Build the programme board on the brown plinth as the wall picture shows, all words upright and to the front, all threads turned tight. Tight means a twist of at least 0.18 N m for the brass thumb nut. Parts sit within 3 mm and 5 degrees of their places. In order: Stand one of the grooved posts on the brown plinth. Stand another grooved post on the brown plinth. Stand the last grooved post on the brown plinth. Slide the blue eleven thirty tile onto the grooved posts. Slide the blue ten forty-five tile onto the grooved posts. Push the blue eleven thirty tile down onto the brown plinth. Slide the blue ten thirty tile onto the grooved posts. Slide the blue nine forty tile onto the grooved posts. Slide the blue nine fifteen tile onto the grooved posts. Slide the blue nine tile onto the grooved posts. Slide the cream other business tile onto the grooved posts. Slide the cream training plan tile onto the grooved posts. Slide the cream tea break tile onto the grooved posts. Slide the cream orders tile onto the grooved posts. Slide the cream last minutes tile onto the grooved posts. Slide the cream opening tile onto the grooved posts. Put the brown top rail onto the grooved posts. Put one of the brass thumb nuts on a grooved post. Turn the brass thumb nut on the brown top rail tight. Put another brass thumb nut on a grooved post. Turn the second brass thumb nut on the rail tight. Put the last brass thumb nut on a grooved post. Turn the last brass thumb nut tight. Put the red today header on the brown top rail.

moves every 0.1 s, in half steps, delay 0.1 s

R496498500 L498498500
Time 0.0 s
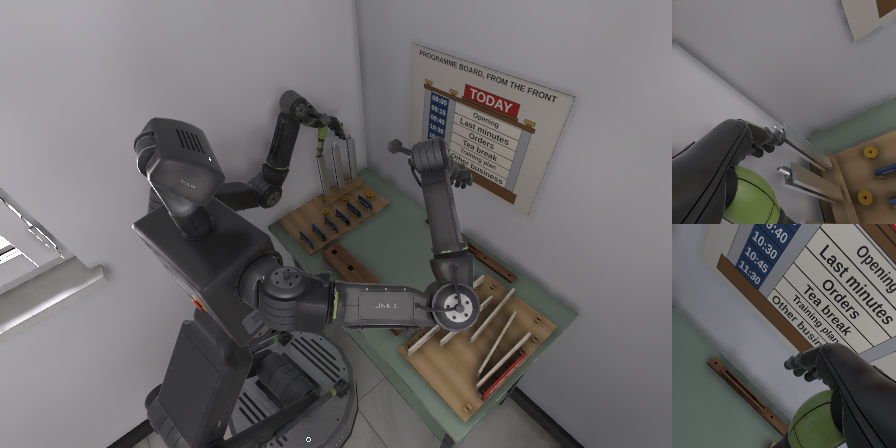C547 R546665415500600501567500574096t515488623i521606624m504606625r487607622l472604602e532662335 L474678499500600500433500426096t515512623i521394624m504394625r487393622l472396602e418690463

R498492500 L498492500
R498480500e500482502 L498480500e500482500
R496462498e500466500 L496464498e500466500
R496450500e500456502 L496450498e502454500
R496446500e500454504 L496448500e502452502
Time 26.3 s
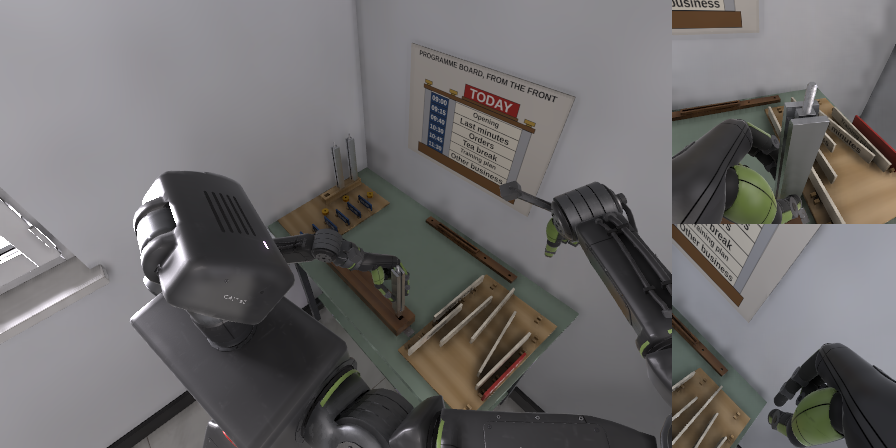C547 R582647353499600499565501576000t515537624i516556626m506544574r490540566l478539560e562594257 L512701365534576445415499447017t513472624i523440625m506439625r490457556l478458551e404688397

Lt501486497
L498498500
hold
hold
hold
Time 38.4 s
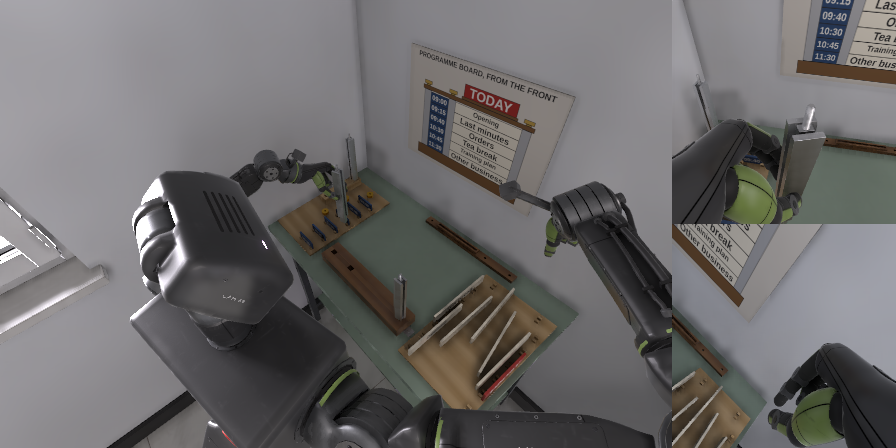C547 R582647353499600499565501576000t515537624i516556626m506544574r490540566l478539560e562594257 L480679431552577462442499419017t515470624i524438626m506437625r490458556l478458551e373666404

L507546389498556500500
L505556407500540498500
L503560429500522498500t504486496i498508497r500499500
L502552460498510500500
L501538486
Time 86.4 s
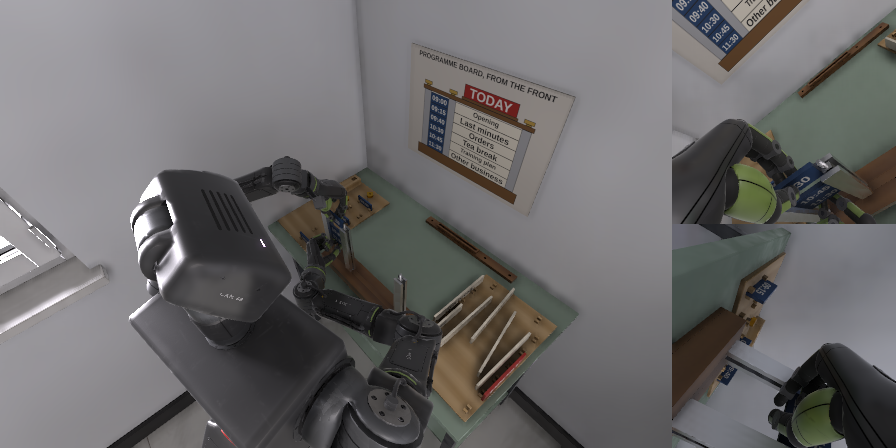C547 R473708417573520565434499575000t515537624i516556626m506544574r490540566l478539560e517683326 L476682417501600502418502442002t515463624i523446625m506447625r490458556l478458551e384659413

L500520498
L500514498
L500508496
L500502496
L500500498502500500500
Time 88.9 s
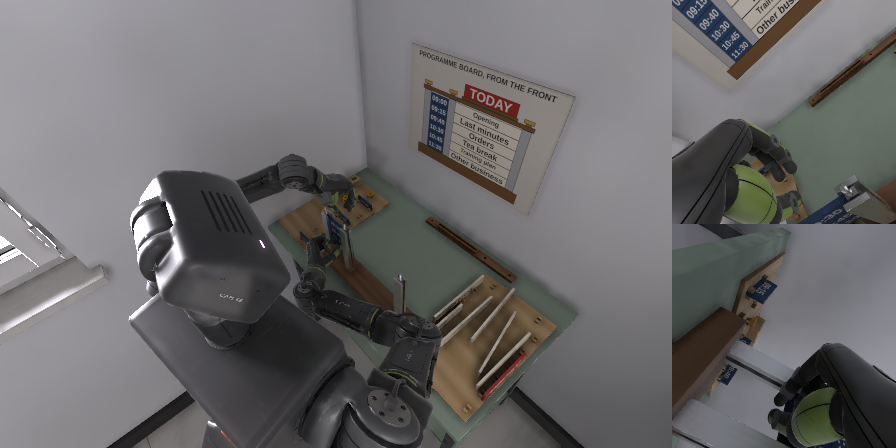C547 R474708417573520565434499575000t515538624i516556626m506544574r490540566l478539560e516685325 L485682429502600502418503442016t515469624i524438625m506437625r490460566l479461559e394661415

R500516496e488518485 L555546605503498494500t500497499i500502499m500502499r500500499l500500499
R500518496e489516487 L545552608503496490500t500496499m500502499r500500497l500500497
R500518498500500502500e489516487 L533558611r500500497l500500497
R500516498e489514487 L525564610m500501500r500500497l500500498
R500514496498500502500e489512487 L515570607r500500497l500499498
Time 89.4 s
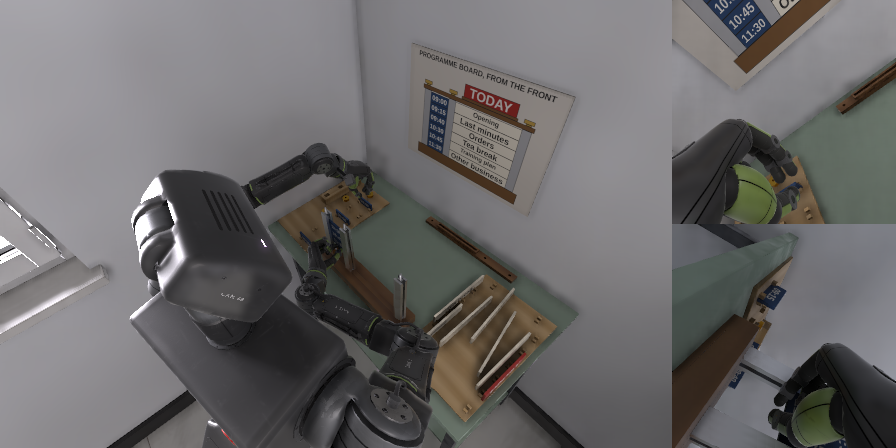C547 R474713418573521565434499575000t515538624i516556626m506544574r490540566l478539560e513689321 L498697459507600503420507441008t515463623i524441624m506440624r490460563l479461557e407664415

R500508498e491510489 L504576602l501499498
R500504498 L494582583t500503501i500498501m500499501r500500504l501501504
L490580561t500499500i500500501m500501500r500500503l500501503
L491564533t500504502i500499501m500499501
L497544508t500503501r500500502l500500502
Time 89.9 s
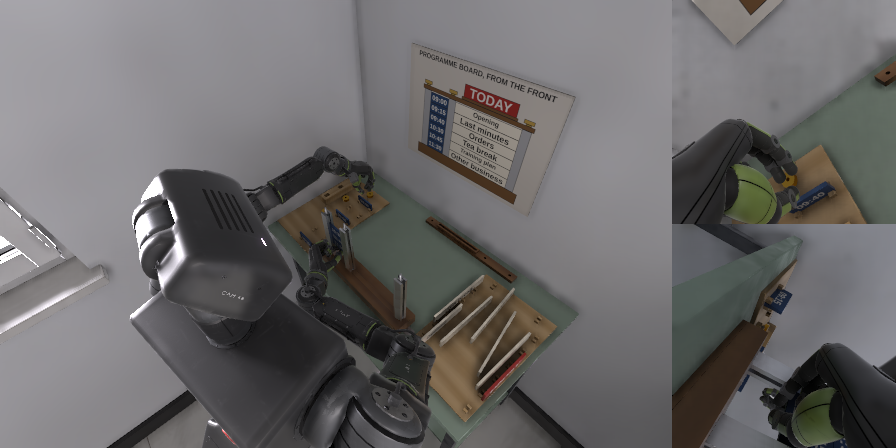C547 R474716418573522565434499575000t515537624i516556626m506544574r490540566l478539560e512691319 L497719482507600504420508441009t515464624i524440625m506440625r490460564l479461558e421665414

L498524498
hold
Rt499499500
L500496498502500500500
hold
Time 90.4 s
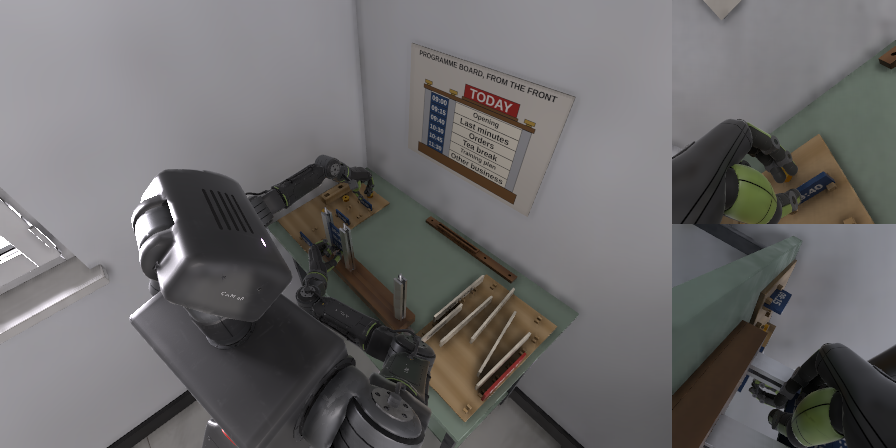C547 R473716417573522565434499575000t515537624i516556626m506544574r490540566l478539560e512691319 L497723482507600505420508441013t515467624i524439625m506439625r490460566l479461560e422666413

hold
L500516496
L501536494
L501538494
Rt500501500 L500528496
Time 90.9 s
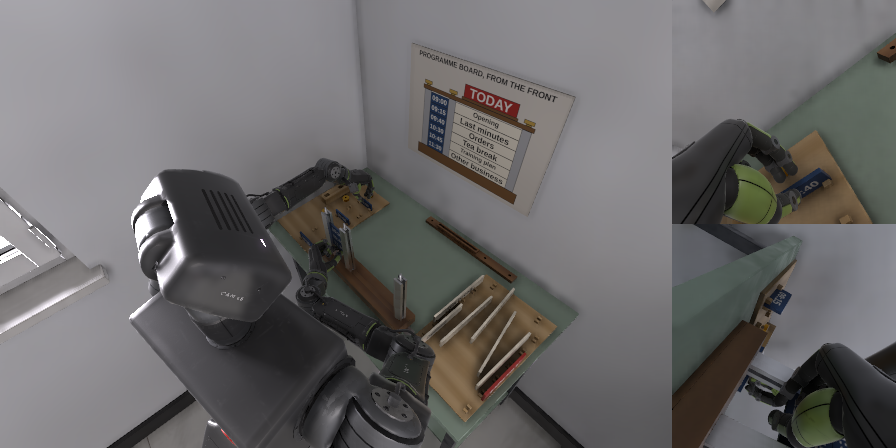C547 R474716417573522565434499575000t515537624i516556626m506544574r490540566l478539560e512691319 L497729482507600505420509441013t515467624i524439625m506439625r490460566l479461560e424668412

L500514498
hold
hold
Lt500495500i500505500m500505500
L500496496
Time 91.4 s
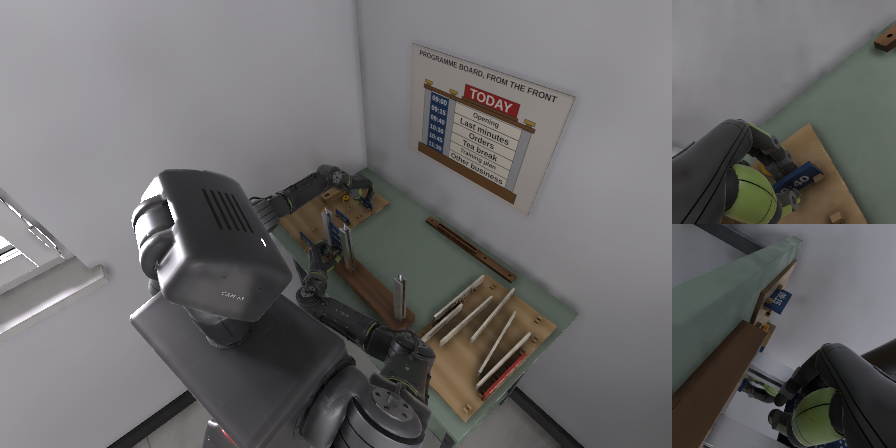C547 R474716417573522565434499575000t515537624i516556626m506544574r490540566l478539560e512691319 L497731482507600505420509441011t515466624i524440626m506440626r490460566l479461560e426668411

Lt500495500i500506500m500506500
Lt500495500i500506500m500506500
Lt500499499i500502499m500501499
Lt501494498i499502498m500502498l500500499
Lt501489496i499503498m500503497r500500497l500500497
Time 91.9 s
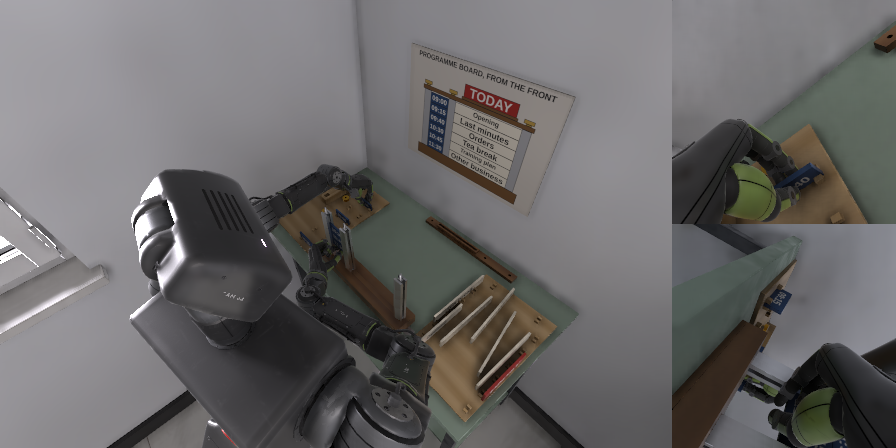C547 R474716417573522565434499575000t515538624i516556626m506544574r490540566l478539560e512691319 L497731482507600505420509441003t515463625i524445625m506445625r490460566l479461560e426668411

Lt501487496i499505498m500505498l501500497
Lt501489496r500500497
Li498506498r500500497l501499497
hold
Lr500500497l500500498
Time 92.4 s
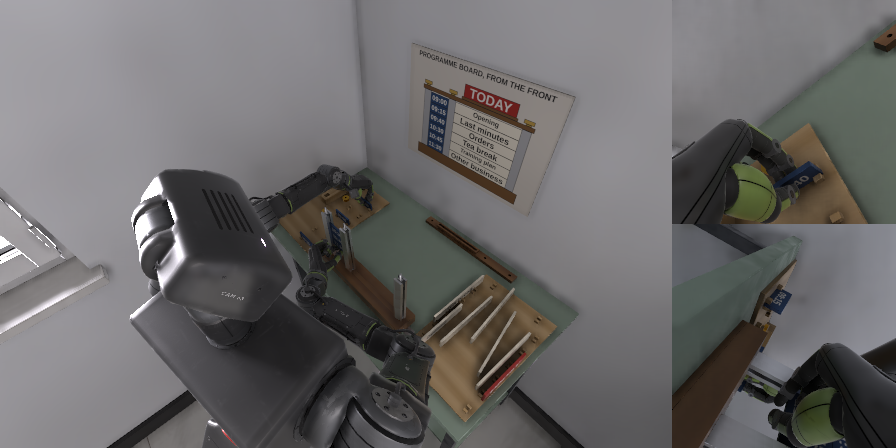C547 R474716417573522565434499575000t515537624i516556626m506544574r490540566l478539560e512691319 L497731482507600505420509441002t515461624i523445625m507445625r491460561l479460555e426668411

Li499506498r500500497l500500498
hold
Rt500499500 Lr499499498l500499498
hold
Rt499500500
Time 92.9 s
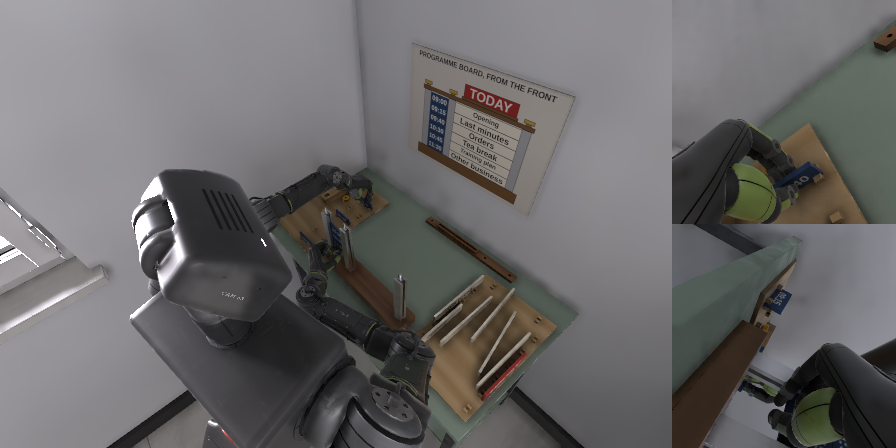C547 R474716417573522565434499575000t515537624i516556626m506544574r490540566l478539560e512691319 L497731482507600505420509441002t515462624i524445625m507445625r490459558l479459552e426668411

Lm499505497r500499499l500499499
hold
hold
L500478496i499505498m500505498r500499499
L497460494
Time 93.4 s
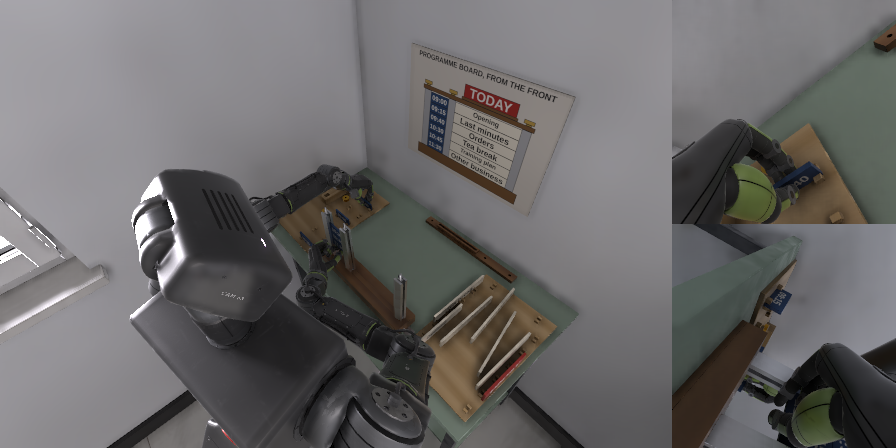C547 R474716417573522565434499575000t515537624i516556626m506544574r490540566l478539560e512691319 L497730482507600505420509441002t515462624i524445625m506445625r490458557l478458552e425668411

L495438494
L495422490e466478517
L489408471498498502500
L481406446496498504500
L472410424495500509500
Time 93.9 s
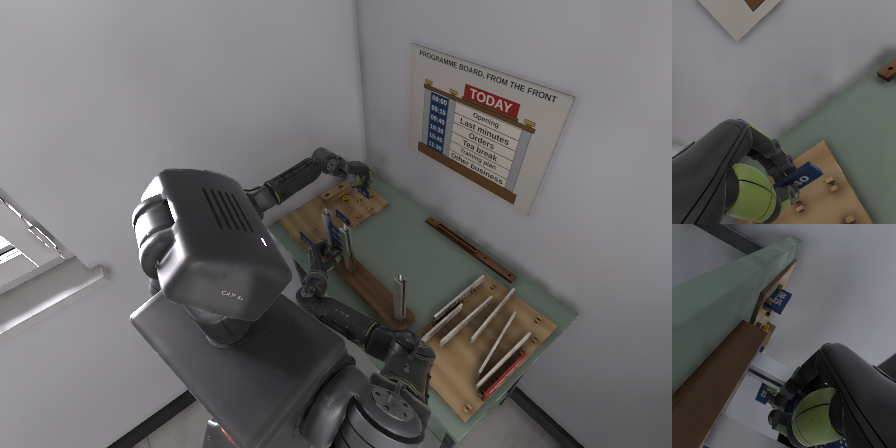C547 R474716418573522565434499575000t515537624i516556626m506544574r490540566l478539560e512691319 L495710476506600504420507440002t515462624i524445625m506445625r490458556l478458551e412664415

L467412411493500511500
L466418401491500511500
L468424397489500511500
L467426395489500511500
L467428395489498511500e473472507
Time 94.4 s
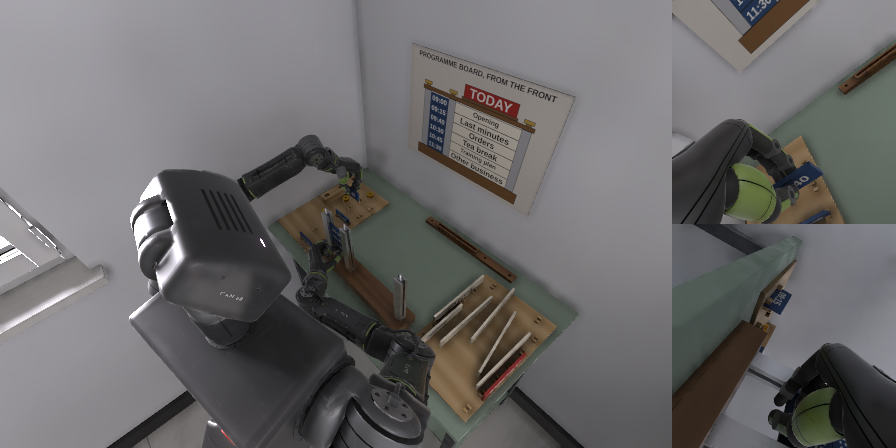C547 R474716417573522565434499575000t515537624i516556626m506544574r490540566l478539560e512691319 L486688450497600497420496440002t515462624i524445625m506445625r490458556l478458551e398659417

L467432391491498511500
L469436392491500511500
Rt500500501 L472444400
Rt501500500 L477454414496500504500
L484472435
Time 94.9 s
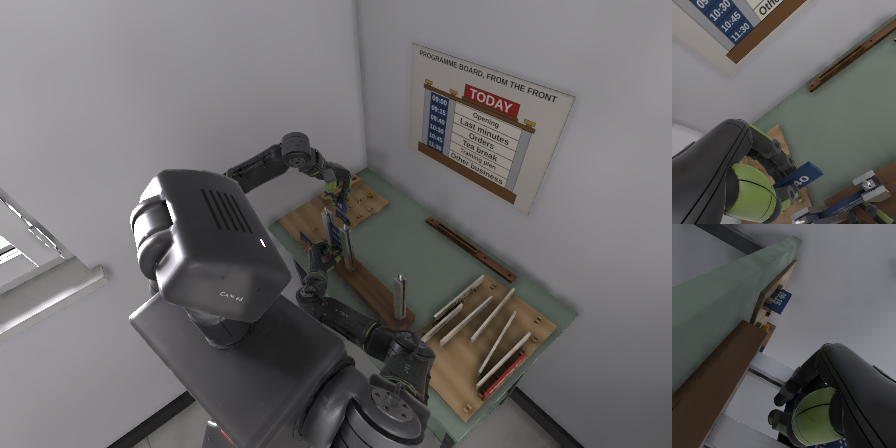C547 R474716417573522565434499575000t515537625i516556626m506544574r490540566l478539560e512691319 L477673423490599492422487439002t515462624i524445625m506445625r490458556l478458551e395653418

L492490457
Rt499500500 L496510478
L499522492
L502516498
hold
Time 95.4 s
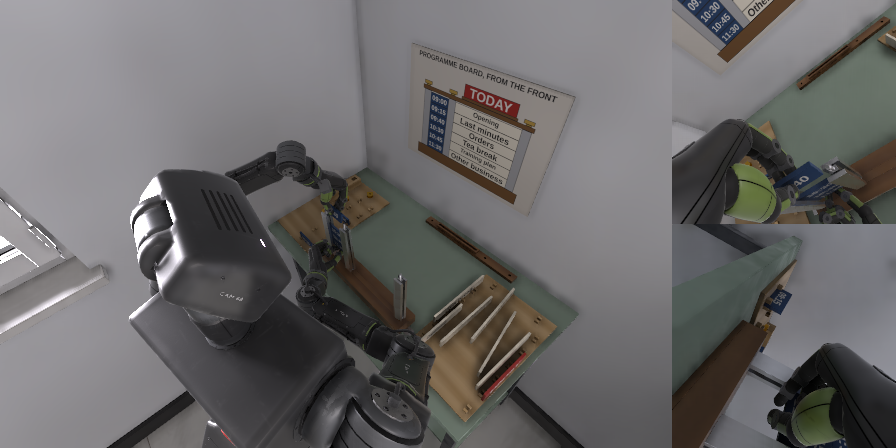C547 R474716417573522565434499575000t516537625i516556626m506544574r490540566l478539560e512691319 L476675418489599491422486439002t515462624i524445625m506445625r490458556l478458551e394654417

hold
L500496496
L500498496
Rt499501499 L502502496500502504500
L502506496503502508500
Rt498500499 L504508496505502508500
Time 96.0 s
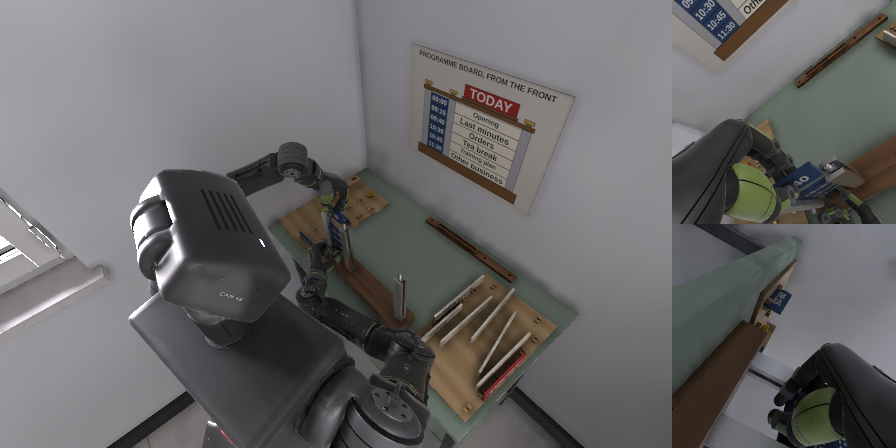C547 R474716417573522565434499575000t515538624i516556626m506544574r490540566l478539560e512691319 L476676418486599492422484440002t515462624i524445625m506445625r490458556l478458551e395654418

L503508494505502508500
L502508496
L502506498
Rt500500501 L504504496502494500500
L506502495500490500500
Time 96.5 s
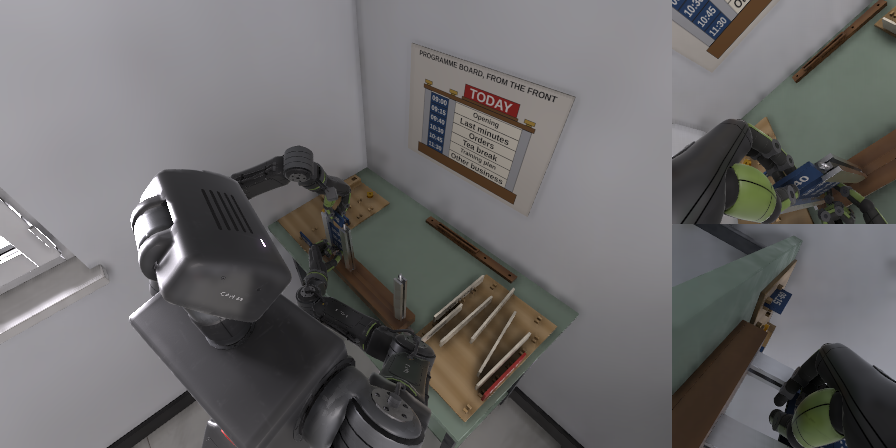C547 R474716417573522565434499575000t514537624i516556626m506544574r490540566l478539560e512691319 L477679417483598494423483439002t515462624i524445625m506445625r490458556l478458551e397655418

L504500496498494496500
L500500498495500494500
L498502500497504494500
L498500500501508494500
L496500496505506487500
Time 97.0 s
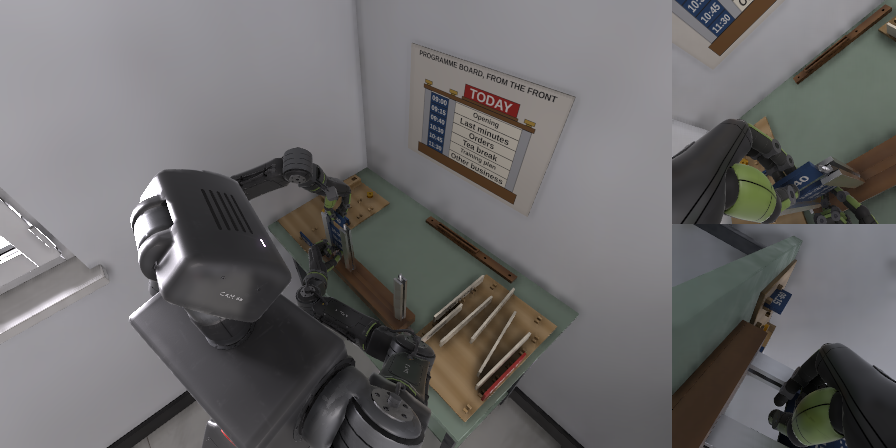C547 R473716417573522565434499575000t515537625i516556626m506544574r490540566l478539560e512691319 L477679418488599492422485440002t515462624i524445625m506445625r490458556l478458551e394656417

L493502495508502481500
L491504493512500479500
Rt501500500 L491508491514500481500
L495516492511500487500
L498522496505500493500
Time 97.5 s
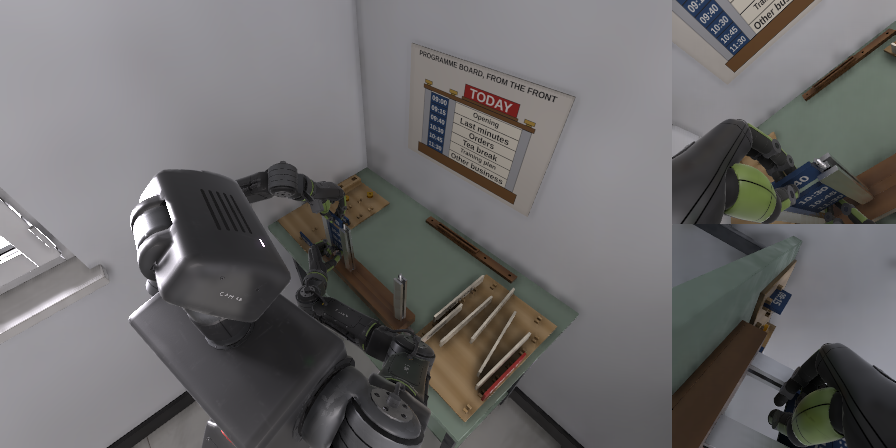C547 R473716417573522565434499575000t516537625i516556626m506544574r490540566l478539560e512691319 L476683417504600502420505440002t515461624i524445625m506445625r490458556l478458551e383658413

Rt500500499 L500520498
Rt499500499 L500514496
L500508496
Rt499500500 L500504498
L500500498
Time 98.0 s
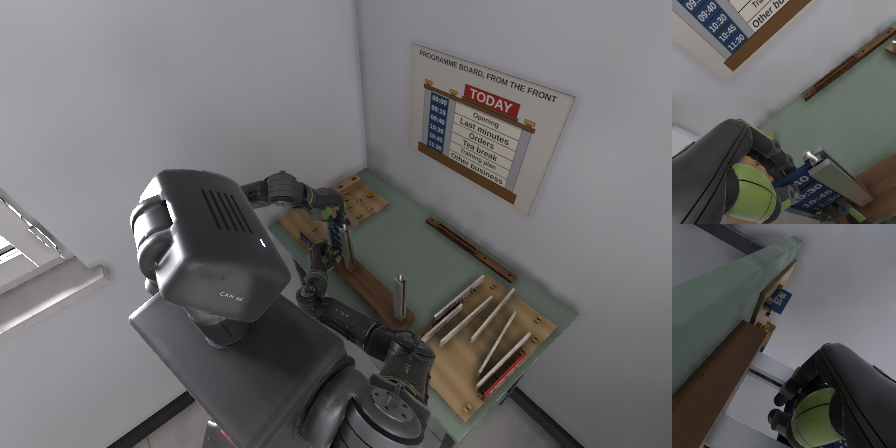C547 R474716417573522565434499575000t515537624i516556626m506544574r490540566l478539560e512691319 L476686417505600502420505440002t515462624i524445625m506445625r490458556l478458551e381659412

hold
hold
Rt499500500 Lt501495498i500503499m500503499
Lt500499500i500501500m500501500
Lt500502500i500498500m500498500
Lt500504500i500496500m500496500
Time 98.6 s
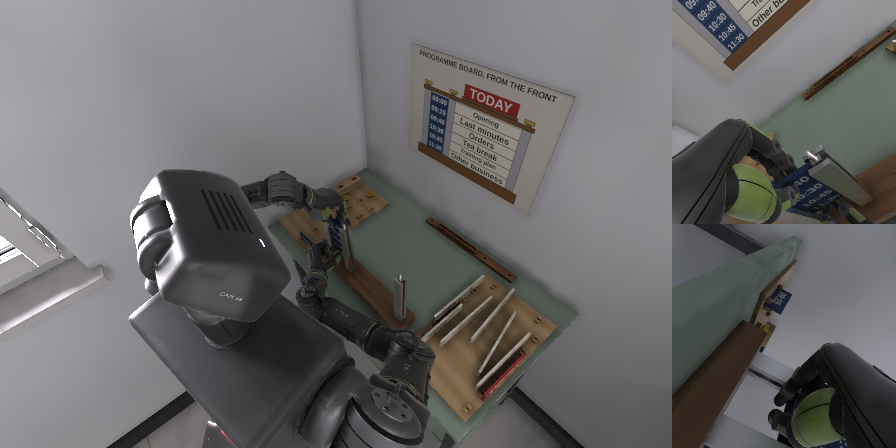C547 R474716417573522565434499575000t515537624i516556626m506544574r490540566l478539560e512691319 L476686417505600502420505440004t515463624i524444626m507444626r490458556l478458551e381659412

Rt499500501 Lt500506500i500493500m500493500r500501502l500501501
Lt500505500l500501504
Li500497500m500497500r500501506l500501503
Lr500501504l501502503
L500488496l501502503
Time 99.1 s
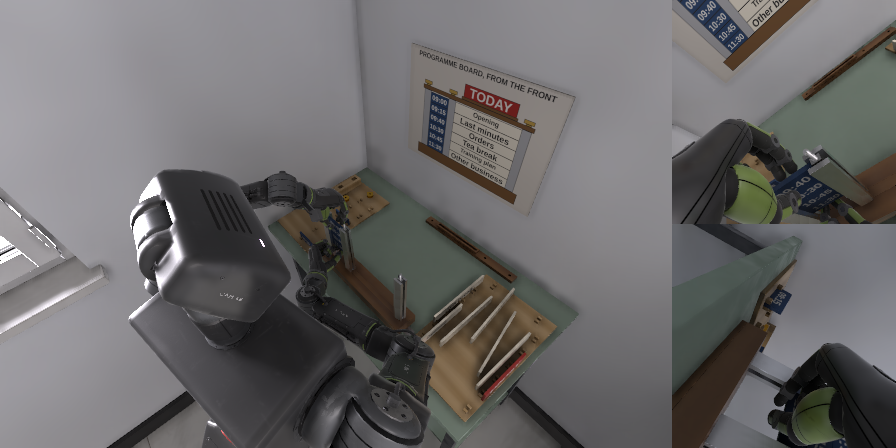C547 R474716417573522565434499575000t515537625i516556626m506544574r490540566l478539560e512691319 L476686417505600502420505440016t515469624i524438625m507438625r490460561l478460555e381659412

L500472496r500500502l501501503
Rt499501499 L502454502r500500502
L503436510r500500502l500500502
L496436524502502498500r500500502
Re495508494 L486452546r500500502
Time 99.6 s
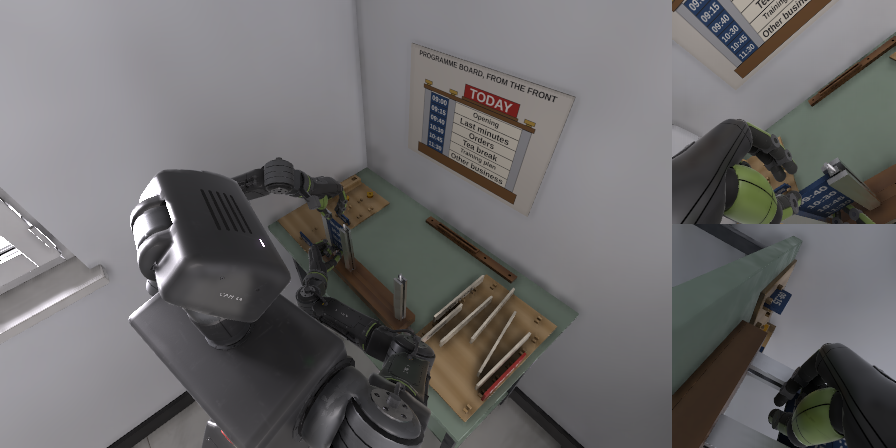C547 R474716417573522565434499575000t515538624i516556626m506544574r490540566l478539560e512691319 L475673421506600503420506441016t515469624i524438625m507438625r490460565l479461559e383655414

R500502498t499500500 L464474562502500498500t500498500i500501500m500502500e447464491
R498508496e489512487 L435496571502500498500t501495499i499503499m499503499r500500498l500499498
R498512498e484514485 L416522569t500498500i500501500m500501500r500500501l500499500
R500516498500498502500e486512485 L411550555502502498500t500496499i500503499m500502499r500500499l500499499
R502520498498500502500e489510489 L420576540t500501500i500499500m500501500r500500502l501500502
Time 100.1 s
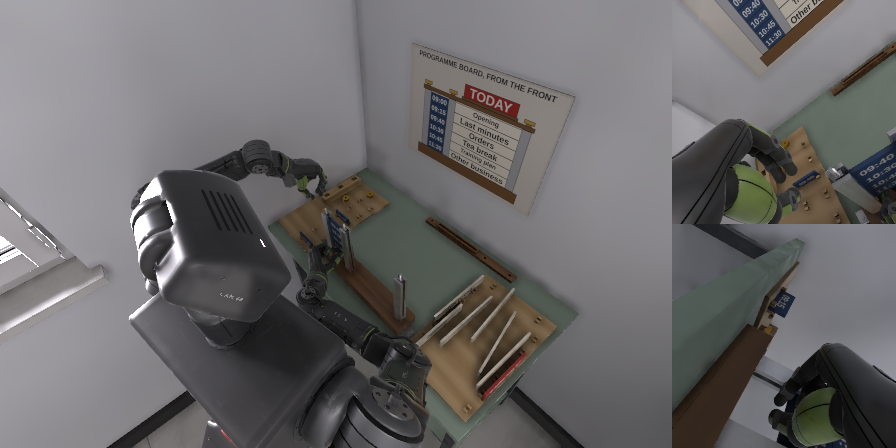C547 R473719418572523565433499575000t514538624i516556626m506544574r490540566l478539560e509694316 L456679439507600504419508441010t515465623i524441625m506440625r490460565l478460558e362642406

R502520496 L436596528t500502500m500499500
R502516498t500499500 L454614519t500503501i500499501
R502510498 L469620511
R500506498 L480618504
L490606499
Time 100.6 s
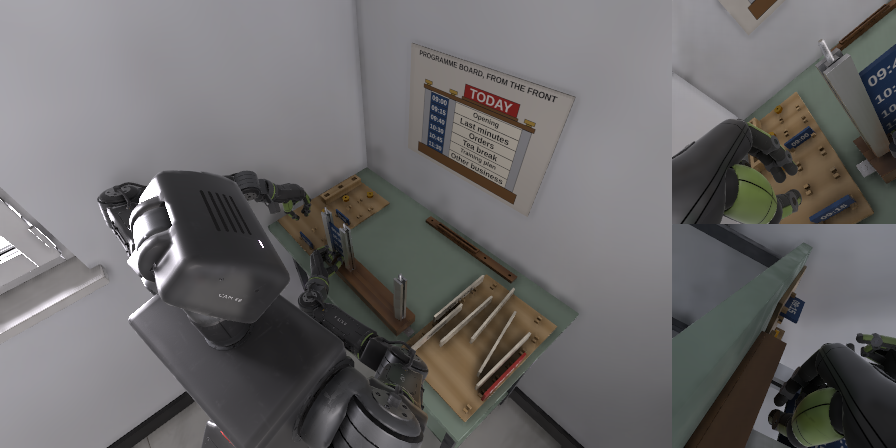C547 R473723418573524564434499575000t515537624i516556626m506544574r490540566l478539560e508695315 L445710443507600504419508442014t515468624i524439626m506439625r490460566l479461560e355639401

L496586496
L500560496
L502534498
L502510498
Rt500501500 L500500498
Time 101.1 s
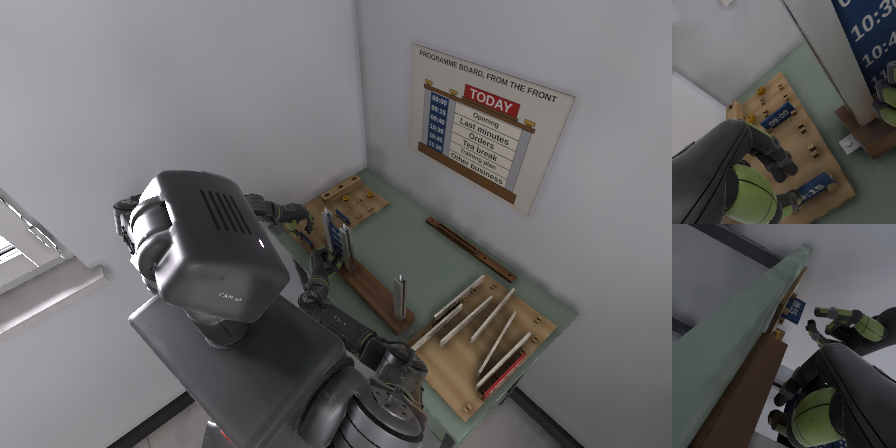C547 R473723417573524565434499575000t515537624i516556626m506544574r490540566l478539560e508695315 L445722443508600504419508441014t515468624i524440626m506439625r490460566l479461560e357647401

hold
hold
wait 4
L502516498500498500500
L502536498
L502540496
